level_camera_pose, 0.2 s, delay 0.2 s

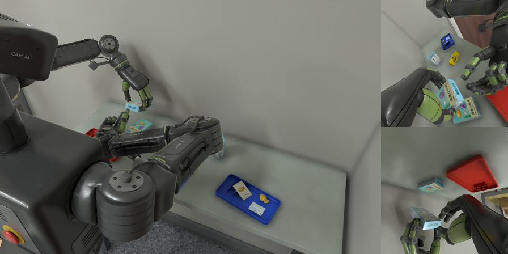R -218 637 812, 27 -24 93, -41 85 33, 15, tips 15 32 124, 24 62 125, 6 62 125, -10 40 66, -22 39 59. L -185 636 873, 3 100 -7, -87 6 48, 51, tips 16 -13 124, 24 -80 125, 6 -79 125, -10 -43 56, -22 -42 51. Base. Camera 773, 1 65 76, 100 -1 0
R445659453527476593459585533015t500500500i500500500m500500500r500500500l500500500 L454659468503600493413506548051t500500500i500500500m500500500r500500500l500500500 B500500500

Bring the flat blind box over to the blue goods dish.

R447654446534493594449582525031t500492500i500508500m500508500r500500499 L454659468503600493413506549037t500483498i500507499m500509499
